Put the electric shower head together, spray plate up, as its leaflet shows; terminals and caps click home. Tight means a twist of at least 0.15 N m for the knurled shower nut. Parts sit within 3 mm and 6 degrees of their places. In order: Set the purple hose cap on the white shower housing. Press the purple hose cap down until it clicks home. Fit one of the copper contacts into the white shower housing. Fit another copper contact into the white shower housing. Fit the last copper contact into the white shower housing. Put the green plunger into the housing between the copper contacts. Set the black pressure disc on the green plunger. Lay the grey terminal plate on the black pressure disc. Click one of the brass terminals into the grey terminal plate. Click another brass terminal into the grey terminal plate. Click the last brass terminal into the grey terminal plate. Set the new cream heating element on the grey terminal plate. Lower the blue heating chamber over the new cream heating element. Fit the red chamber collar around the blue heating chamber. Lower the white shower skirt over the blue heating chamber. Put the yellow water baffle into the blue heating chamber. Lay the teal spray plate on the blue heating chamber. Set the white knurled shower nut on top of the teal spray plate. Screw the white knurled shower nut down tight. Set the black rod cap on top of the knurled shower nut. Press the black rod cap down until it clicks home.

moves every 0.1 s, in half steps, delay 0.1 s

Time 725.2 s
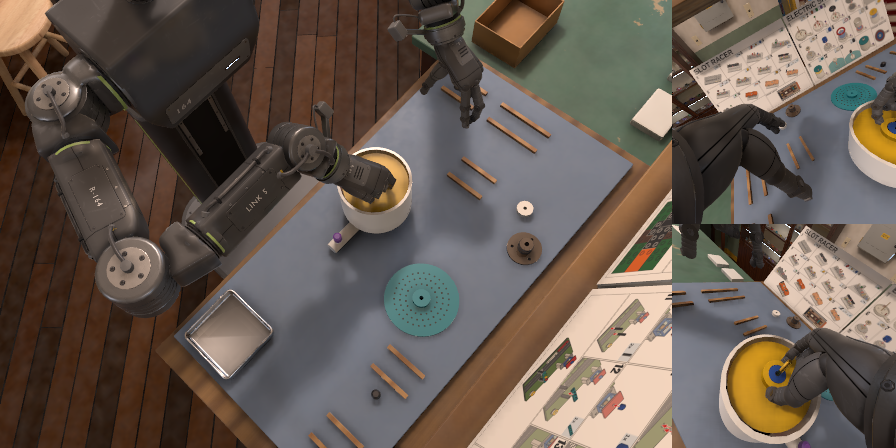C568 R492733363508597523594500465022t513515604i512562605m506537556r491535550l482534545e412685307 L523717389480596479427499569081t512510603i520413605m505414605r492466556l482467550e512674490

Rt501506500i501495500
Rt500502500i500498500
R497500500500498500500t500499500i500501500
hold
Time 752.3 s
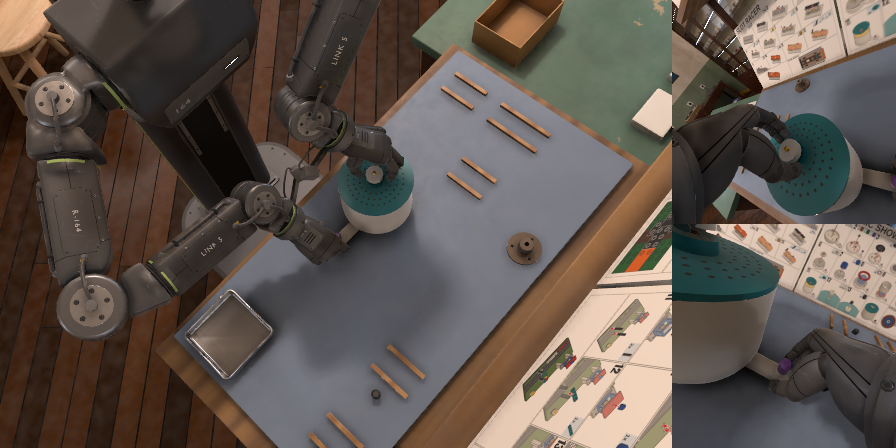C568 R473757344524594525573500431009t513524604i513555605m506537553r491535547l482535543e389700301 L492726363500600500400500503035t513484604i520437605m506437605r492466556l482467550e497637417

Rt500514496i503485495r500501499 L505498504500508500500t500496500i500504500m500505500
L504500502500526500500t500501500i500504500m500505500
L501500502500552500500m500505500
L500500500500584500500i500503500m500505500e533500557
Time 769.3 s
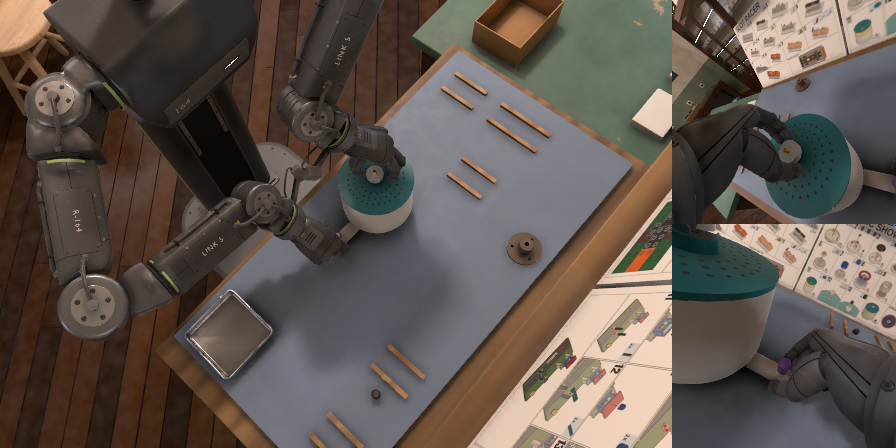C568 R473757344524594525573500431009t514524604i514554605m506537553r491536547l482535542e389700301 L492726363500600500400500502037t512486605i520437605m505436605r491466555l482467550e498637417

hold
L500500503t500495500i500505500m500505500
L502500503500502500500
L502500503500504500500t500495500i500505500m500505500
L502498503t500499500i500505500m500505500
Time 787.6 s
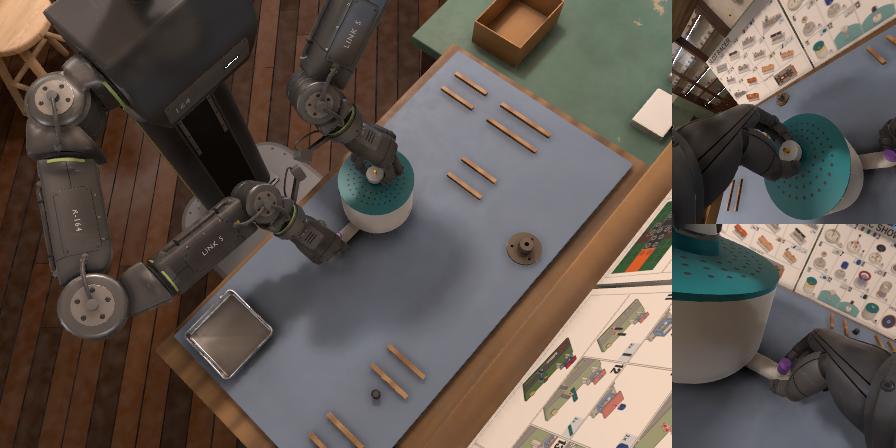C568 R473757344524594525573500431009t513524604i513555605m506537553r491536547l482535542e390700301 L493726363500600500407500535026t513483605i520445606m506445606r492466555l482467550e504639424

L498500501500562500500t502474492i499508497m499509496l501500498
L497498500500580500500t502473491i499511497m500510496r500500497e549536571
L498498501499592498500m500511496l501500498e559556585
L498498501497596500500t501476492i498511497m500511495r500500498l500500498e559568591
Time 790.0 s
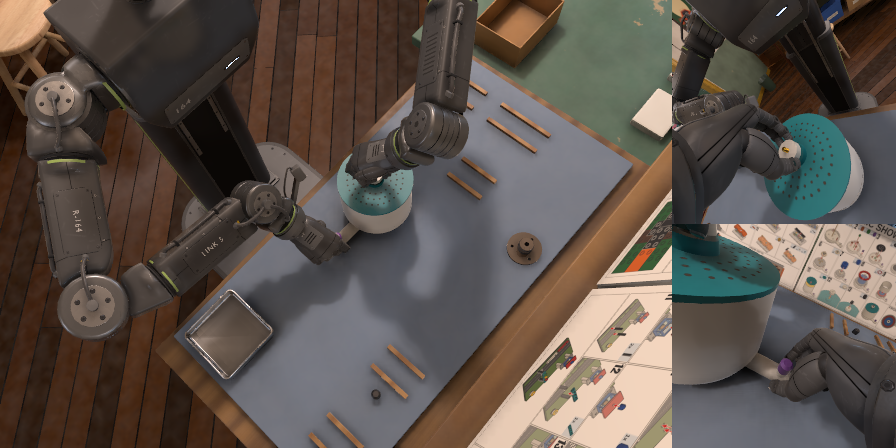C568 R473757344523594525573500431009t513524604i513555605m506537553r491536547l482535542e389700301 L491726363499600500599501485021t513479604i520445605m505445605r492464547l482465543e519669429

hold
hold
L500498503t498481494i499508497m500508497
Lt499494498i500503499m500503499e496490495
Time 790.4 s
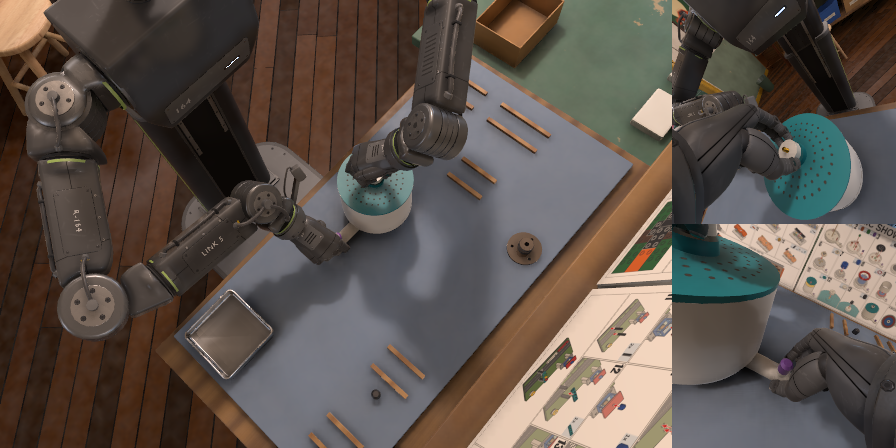C568 R473757344524594525573500431009t512525604i513555605m506537553r491536547l482535542e389700301 L491727363500600500599500485021t513479604i520445605m505445605r492464547l482465543e519669429

Lt500501500i500499500m500499500
Rt500514496i502485496 L500498503t500501500i500499500m500499500e495486494
Lt500502500i500498500m500498500e496490495
Lt500502500i500498500m500498500
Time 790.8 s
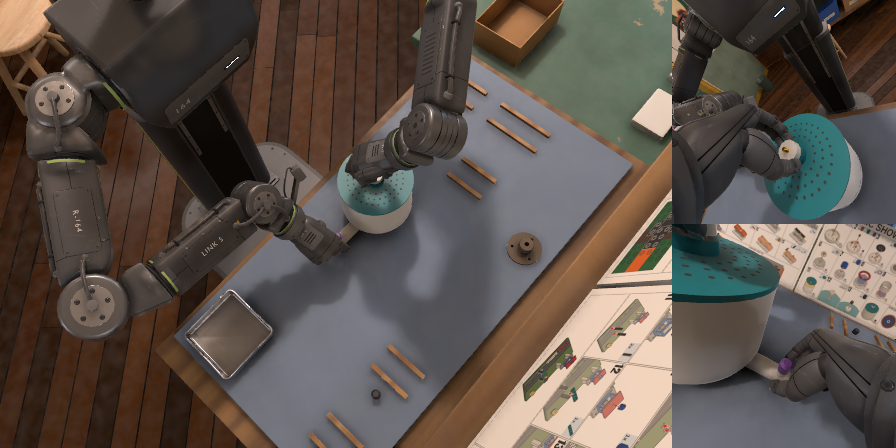C568 R473757344524594525573500431009t512525604i512555605m506537553r491536547l482535542e389700301 L491726363500600500599500484025t514481604i520443605m505443605r492464547l482465543e518667429

Lt500505500i500495500m500495500r500501501l500500501
Li500494500m500495500l500501503
Lt499502500r500502505l500501502
Lm500498500r500501504l501501504
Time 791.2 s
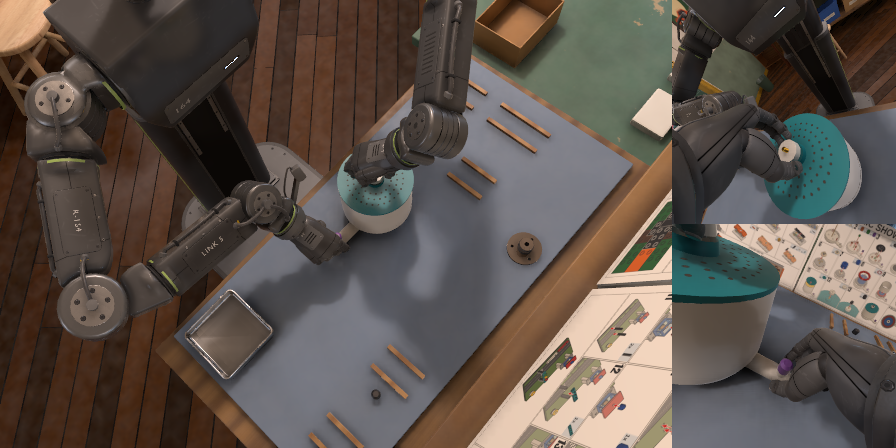C568 R473757344524594525572500431009t512524604i512555605m506537553r491536547l482535542e389700301 L492726363500600500599500484034t513485604i520439605m505438605r492465548l482465544e518666429

Ll500500503
Lr500500502
Ll500500501
L500500500500494500500r500500502l500500501
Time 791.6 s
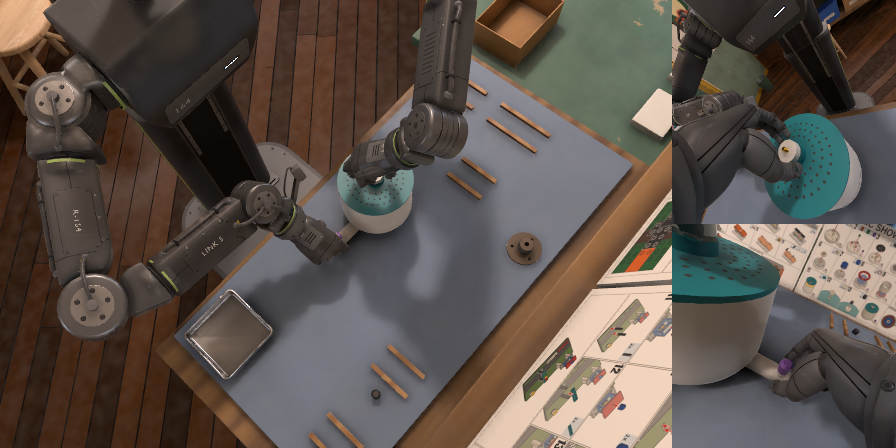C568 R473757344524594525572500431009t512524604i512555605m506537553r491536547l482535542e389700301 L492726363500600500599500484036t513485604i520437605m505436605r492466552l481466548e518666429

L500500500500476500500
L501500502500452500500r500500502
L500500503500422500500
L500498503500400500500l501501501
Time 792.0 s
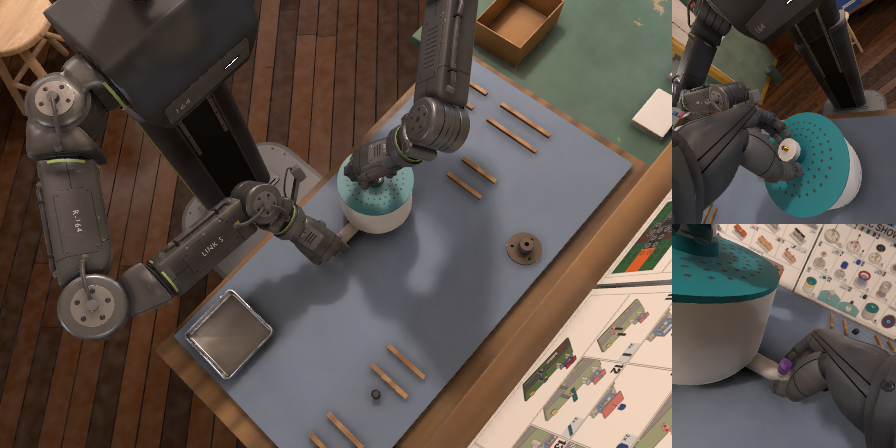C568 R473757344524594525573500431009t512524604i513554605m506537553r491536547l482535542e389700301 L492727363500600500600500502036t513485604i520436605m505436605r492466554l481466549e519666431

L498498504500386500500r500500501
L497498502498382501500
L498498501498380501500e494458565
L498496501498382501500e484442545
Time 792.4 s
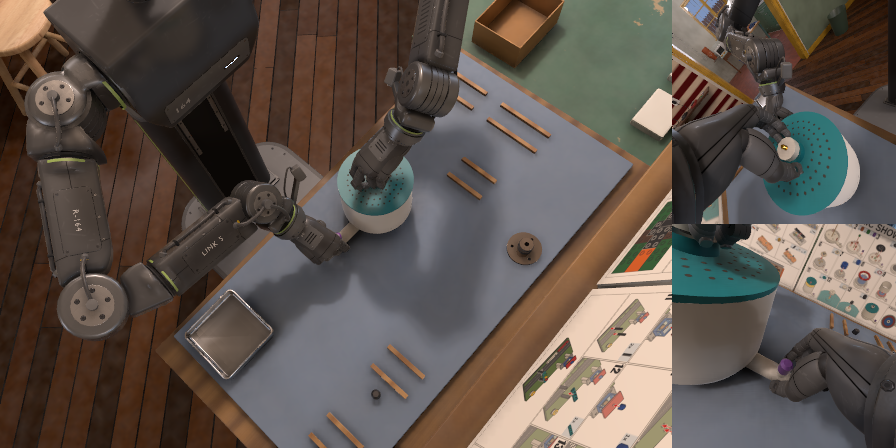C568 R473757344524594525572500431009t512524604i512555605m506537553r491536547l482535542e389700301 L492727363501600501577499564036t513485604i520436605m505436605r492466555l482467550e521663445

L496496501498392501500e470420517
L494496502498404501500e466420498
L492498503498410501500e481460494
L494498502500402500500e509520496
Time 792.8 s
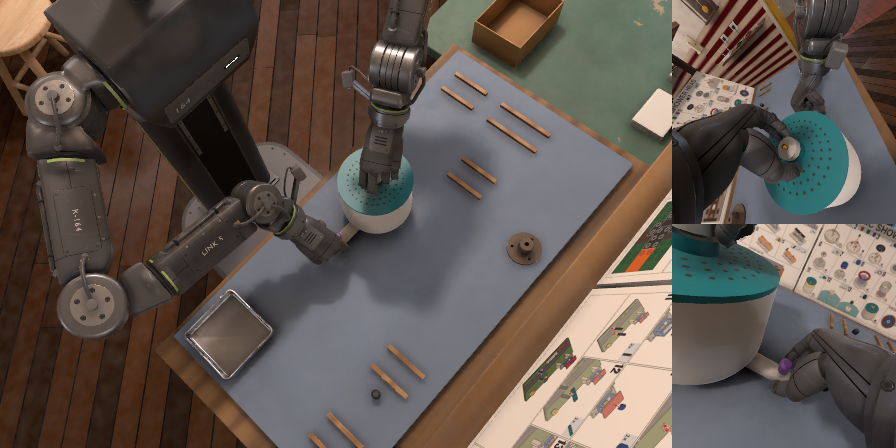C568 R473757344524594525572500431009t512524604i512555605m506537553r491536547l482535542e389700301 L492727364500600501523499597036t513485604i520436605m505436605r492466556l482467550e516651450

L500498500497388500500
L505496496496380498500
L504494495496378498500
L499496496497378500500e470474400
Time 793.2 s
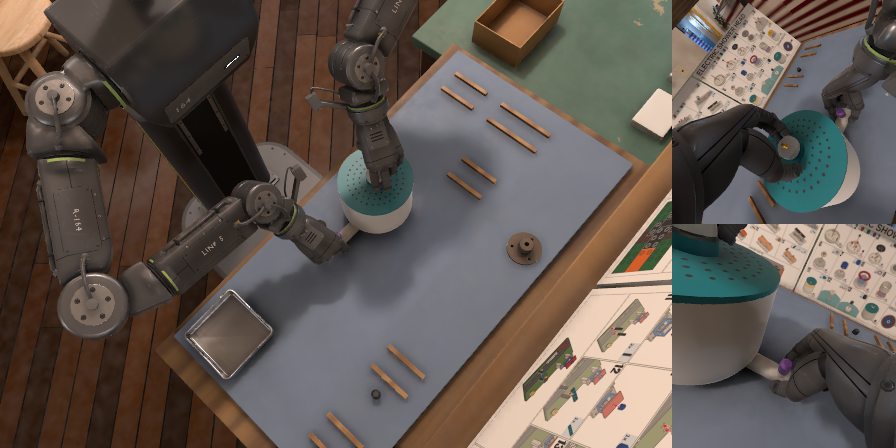C568 R473757344523594525572500431009t512524604i512555606m506537553r491536547l482535542e389700301 L492727364499600501451498587036t513485604i520436605m505436605r492466556l482467550e517653444

L496498498499384498500e444442389
L497498500500398497500e424422392
L498498501500420497500e422426413
L500496503500450497500
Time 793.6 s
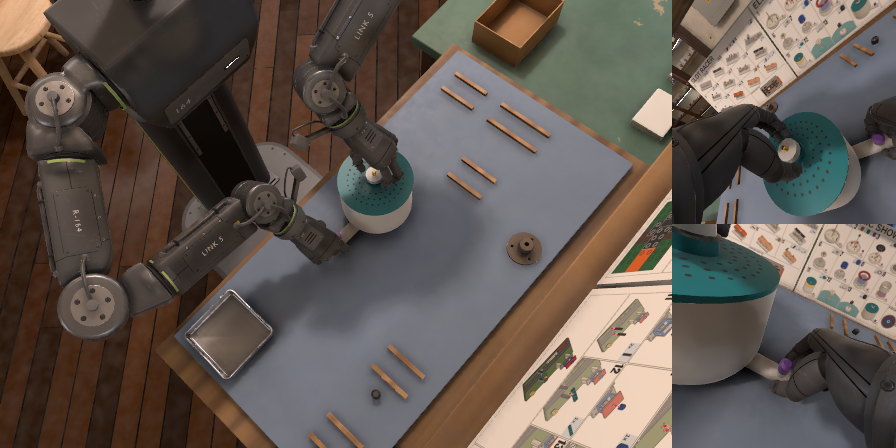C568 R473757344524594525572500431009t512524604i512555606m506537553r491536547l482535542e389700301 L492727363499600500412499547036t513485604i520436605m505436605r492466556l482467550e511646430

hold
hold
hold
hold
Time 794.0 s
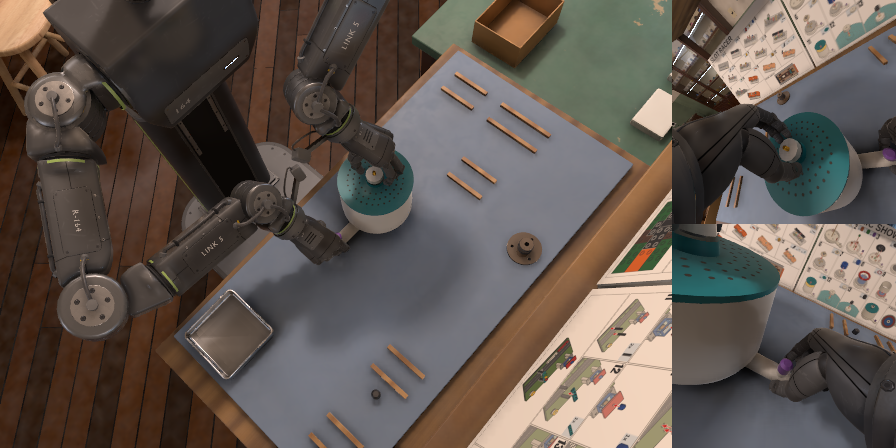C568 R473757344524594525572500431009t512524604i512554606m506537553r491536547l482535542e390700301 L492727363500600500406500533036t513485604i520436605m505436605r492466556l482467550e504640424

L500500500t500496500i500503500m500504500
Rt502514496i503485495 L502500499500502500500t500495500i500504500m500505500
Lt500495500i500504500m500505500
L501498502500504500500t500496500i500504500m500505500
L501498502t500501500i500504500m500505500
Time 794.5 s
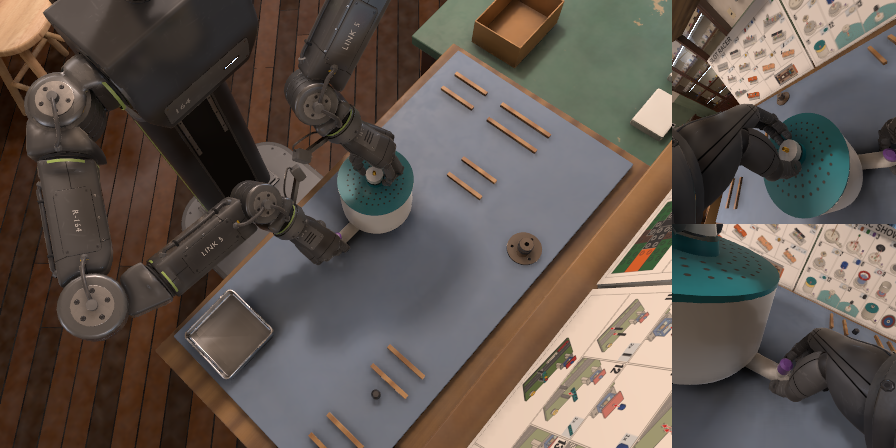C568 R473757344524594525572500431009t513524604i513554605m506537553r491536547l482535542e389700301 L492727363500600500406500534029t513482605i520440605m505441605r492466556l482467550e504640424

L501498502500506500500i500504500m500505500
L501500502500520500500i500504500m500505500
L501500502500538500500i500504500m500500499e513500528
L498500501500562500500i500504500e529514548
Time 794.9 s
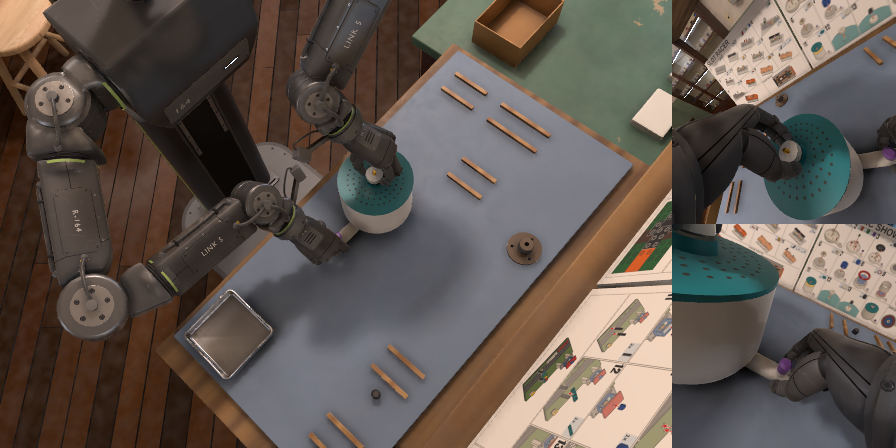C568 R473757344524594525572500431009t513524604i514554605m506537553r491536547l482535542e389700301 L492727363500600500409500541026t513484605i520446605m505446606r492466556l482467550e505640426

L497498502500580500500i500505500m500499500e549536571
L497498502500590500500t500489498i499503499m500505499r500500499e561558587
L497498502498594501500t501480495i498508497m500510497r500500497l500500498e559568591
L497500502497596500500t502473492i498513495m499513495e545562583
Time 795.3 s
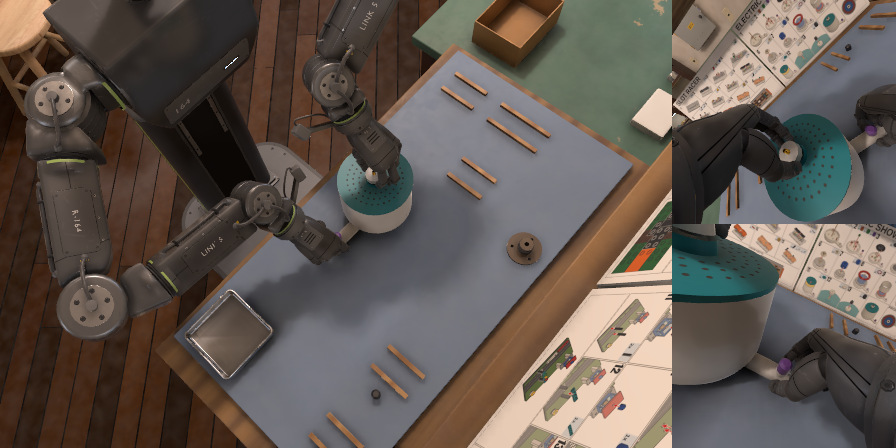C568 R473757344524594525572500431009t513524604i514554605m506537553r491536547l482535542e389700301 L492727363500600501432499573024t513483605i520446606m505446605r492466555l482467550e511645436

L497498502497596500500t500475492l501500498e534554572
L498498501497596500500t498475492i498513495m500512495r500500498l501500498e526550561
L498498501498596501500i498513495r500500498e521548544
L498498501498596501500t496476492m500512495r500500498l500500498
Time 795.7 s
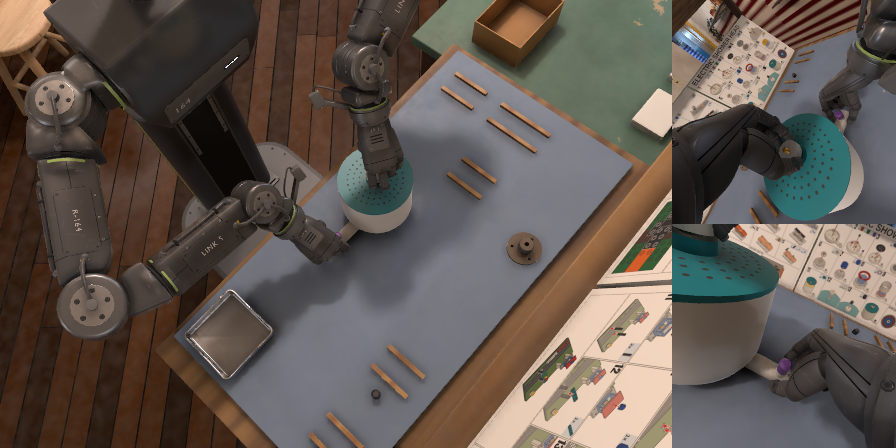C568 R473757344524594525573500431009t513524605i514554605m506537553r491536547l482535542e389700301 L492727363500600501490499599020t517480604i520447605m505447605r492466552l483467547e519656451

L498498501498596501500
L498498501498596501500t495476492r500500498l500500498
L497498502498598501500
L497498502498598501500t492476492r500499498l500499498
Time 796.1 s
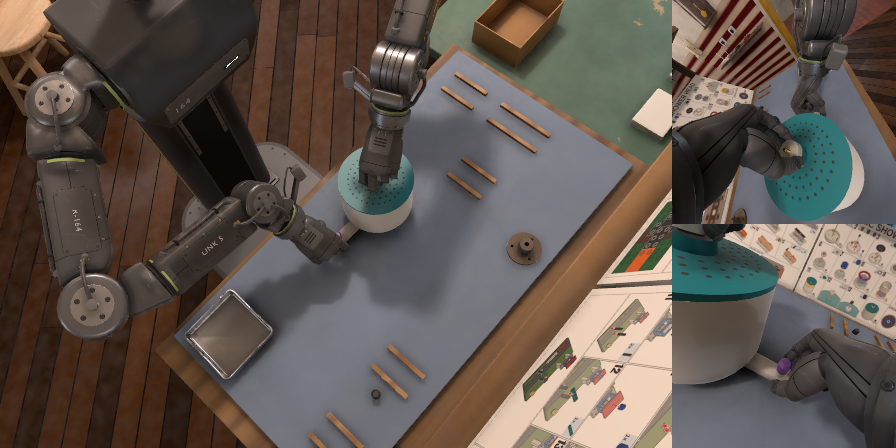C568 R473757344524594525573500431009t514524605i514554605m506537553r491536547l482535542e389700301 L492727363501600501538499592020t519480604i520447605m504448605r492466550l482467545e521662452

L494498502498596501500
L494498502501578502500t488477492i498514495
L494498502501558502500e500520460
L495498504501542502500t487477491r499499499l500499499
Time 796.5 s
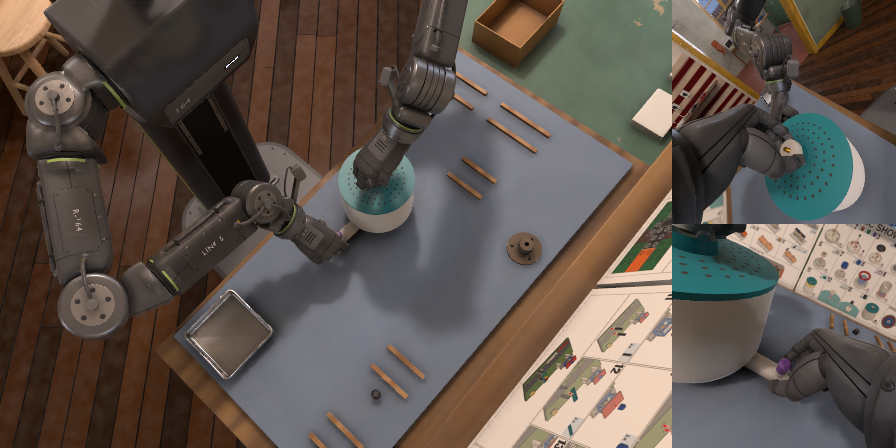C568 R473757344523594525573500431009t514523605i514554605m506537553r491536547l482535542e390700301 L492727363500600500581500559019t520479604i520447605m504449605r492465548l482466543e523672447

L498498501500492500500t485477491m501510495
R498498501 L498498501
hold
hold
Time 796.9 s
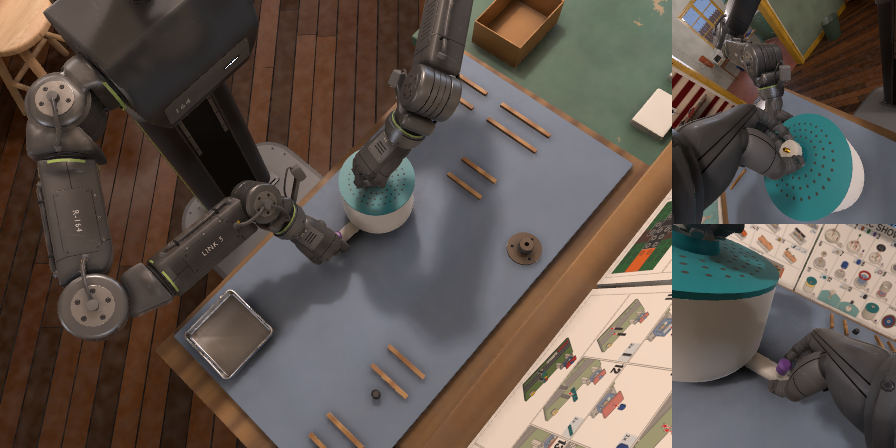C568 R473757344523594525573500431009t514523605i514553605m506537553r491536547l482535542e390700301 L492727363500600500584500555019t518480604i520447605m504449605r491465547l482465543e523672446

Lt488476491i498512496r500499499
Rt500511497i501491497 Lt491483495i499508498m500508497r500499500
Rt500503499i500497499 Lt497495499i500502499m500503499r500500501
Rt500499500i500501500 Lt500501500i500499500m500499500r500501500
Rt500499500i500501500 Lt500501500i500499500m500499500
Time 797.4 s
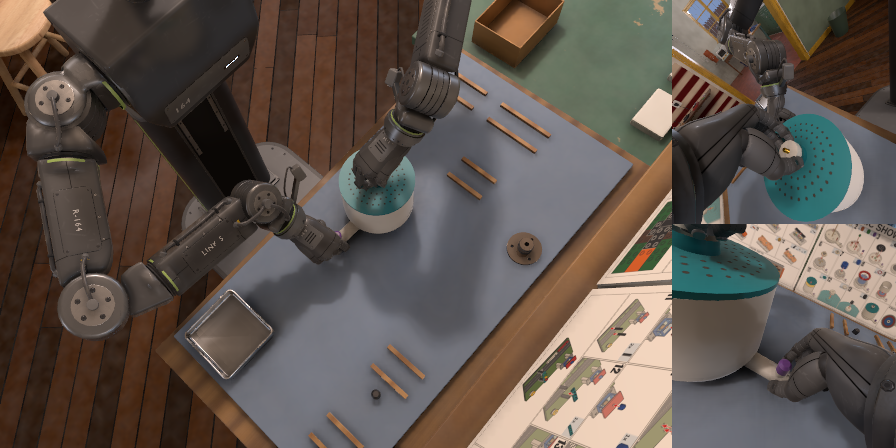C568 R473757344523594525572500431010t514522605i513554605m506537553r491536547l482535542e390700301 L492727363500600500583500556020t518480604i521447605m504448605r491464547l482465542e523672446

Rt500499500i500502500 Lt499502500i500498500m500498500
Rt500498500i500502500 Lt498502500i500498500m500498500
R498496501t499494500i500506500m500500502r500500501l500500501 L498496501t497506500i500493500m500492500r500500501l500500501
R498480501t499493500i500508500m500500505r500499503l500499504 L498482501t496506500i500491500m501490500r500502503l500502504
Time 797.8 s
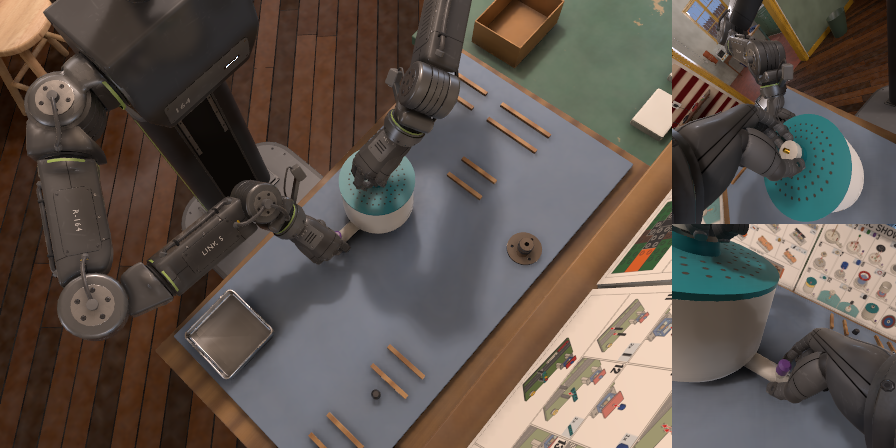C568 R473757344524594525573500431016t514519605i513558605m506537553r491536547l482535543e389700301 L492726363500600500583500556029t517484604i521443605m504443605r491465547l482465543e523672446

R499462498l500499503 L499468506t497503500i499493500r500501505l500501503
R500442487t499498500i499504500m499500505r500498505l501498503 L500462520t497500500l501501505
R504434472m499500505r500500503l501499504 L503464538m501499500r500500502
R509444448r500500503 L507472562t499499500r500500502l501501503
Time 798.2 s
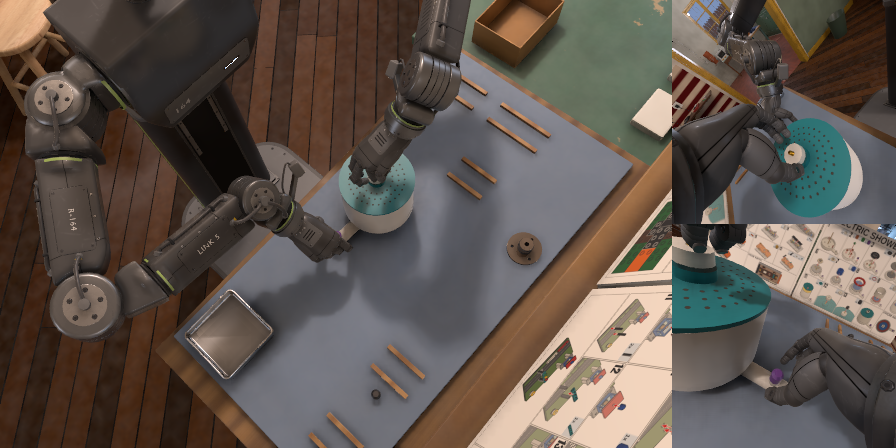C568 R474750343524594525573500431024t513514605i513564605m505537559r491534551l482533547e389697300 L492722364500600500583500556039t514487604i520436605m505436605r491466552l482467547e523671448

R515464426m500500502r500500502e471466492 L511478584
R519486403502500499500l500500501e467472493 L512484599r500500502l500500501
R522502386r500500502l500500501e472482496 L512486599r500500502l500500501
R523512375m500500501e475490496 L510488583
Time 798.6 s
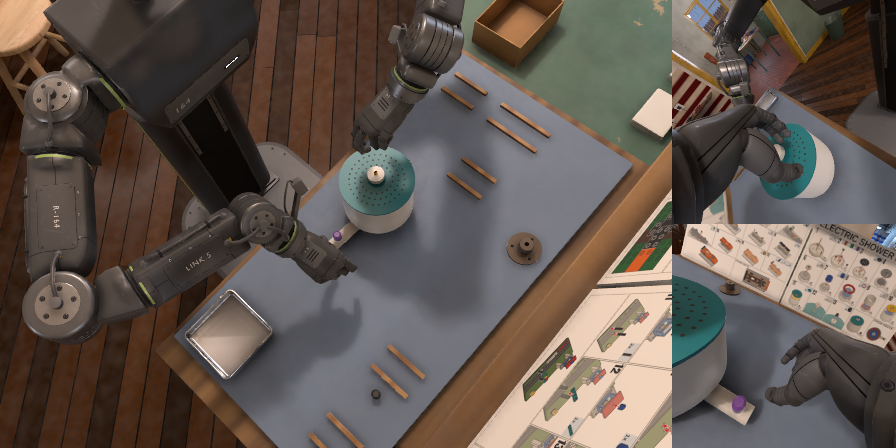C568 R477744330523594526573501431024t513514605i512565605m505537562r492534554l482533549e384691298 L494718379500600499583500556038t513487604i520436605m505436605r492466554l482467549e522671461

R524514372500500497500r500500501e486490498 L507492560
R525514371 L504496532
R525514371500500497500
R522516370500500497500
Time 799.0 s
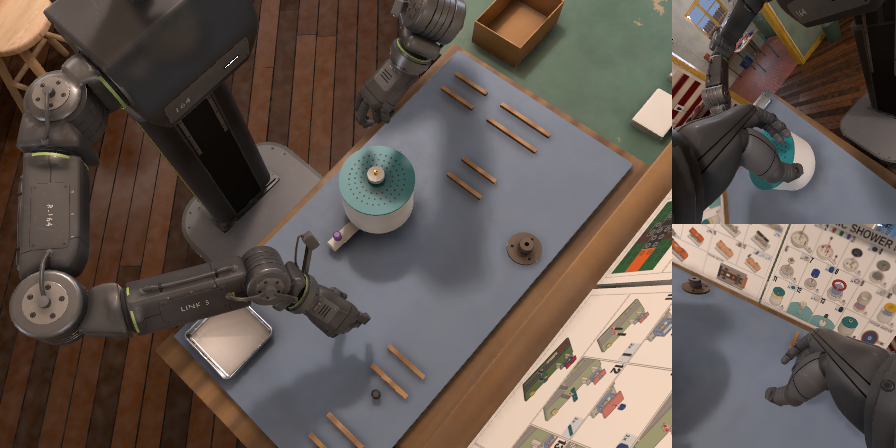C568 R482747307524593527573501432024t512514605i512565605m505537562r492534555l482533550e381689298 L495717388500600499583500556038t513486604i520436605m505436605r492466555l482467550e520672473

R524516372
R523514378
R521512389499500498500
R517510412
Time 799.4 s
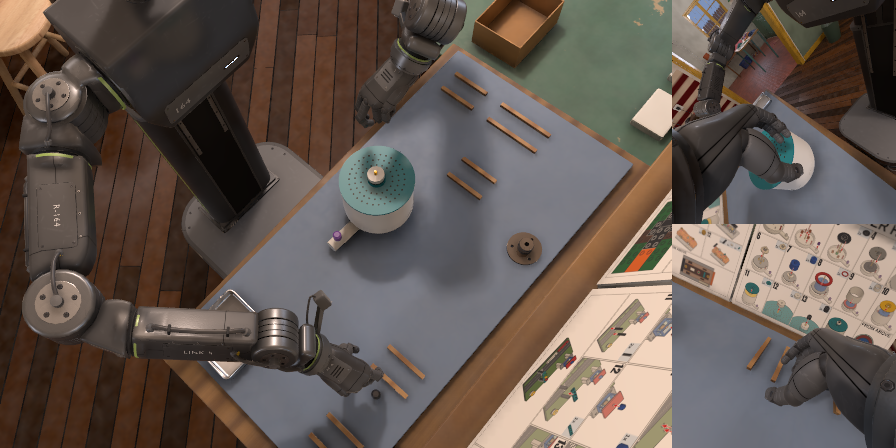C568 R487750283525593528573501432024t512514605i512565605m505537562r492534555l482533550e387690299 L495717388500600500583500556038t513486604i520436605m505436605r492466555l482467550e520672473

R510508437499500498500
R505506466
R502502486 L497498502
hold
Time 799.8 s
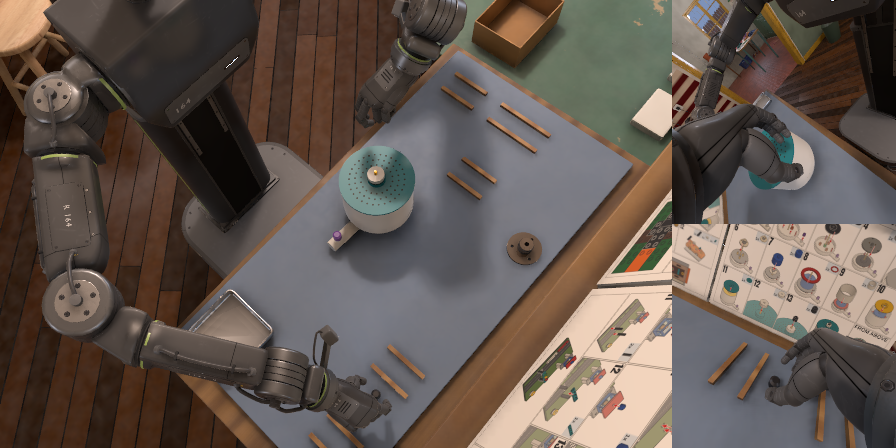C568 R489751275525593528573500432024t512514605i512565605m505537562r492534555l482533550e390692299 L495717388500600500583500556038t513486604i520436605m505436605r492466555l482467550e520672473

hold
hold
R498512504t500504500i500497500
R498526504t500506500i500495500e508508504
R498534504t500506500i500495500
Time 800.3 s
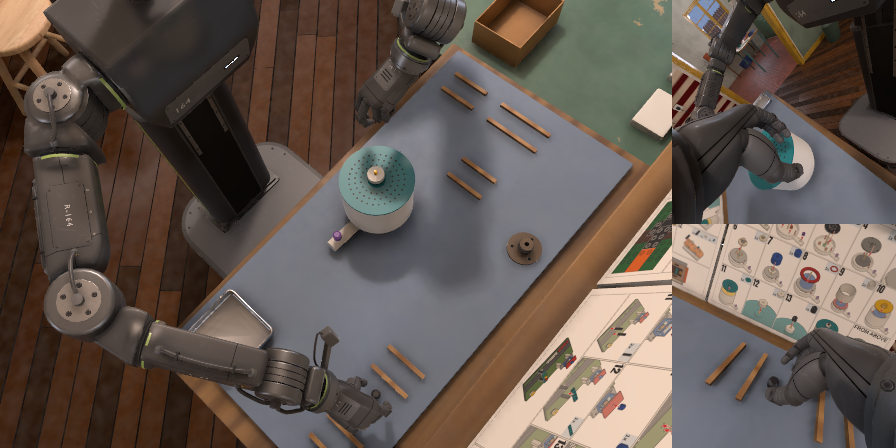C568 R489752274525593527573500432023t513515605i512564605m505537562r492534555l482533550e391693300 L495717388500600500583500556038t513486604i520436605m505436605r492466555l482467550e520672473

R500534503t500506500i500495500
R500522503t500506500i500495500
Rt500506500i500495500
Rt500505500i500495500
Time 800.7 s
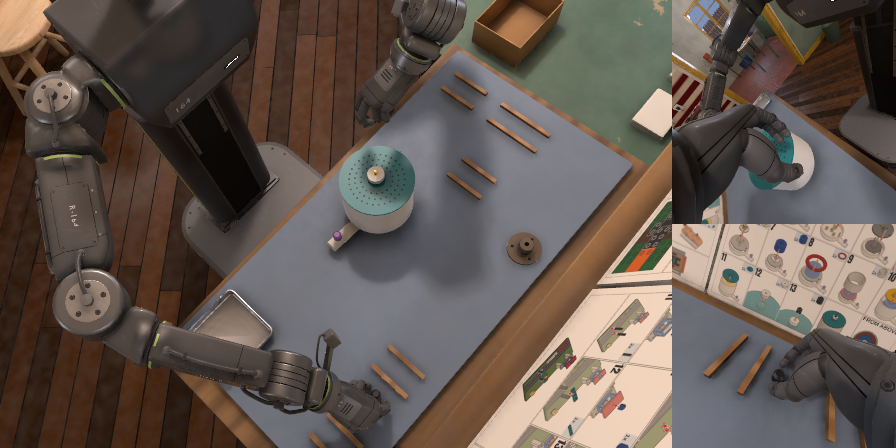C568 R489758275525593527573500432011t513523605i513557605m505537562r492534555l482533550e392695300 L495717388500600500583500556038t513486604i520436605m505436605r492466555l482467550e520672473

Rt500506499i500495500
Rt500507499i501495500
Ri501494500
Rt500504499i500495499
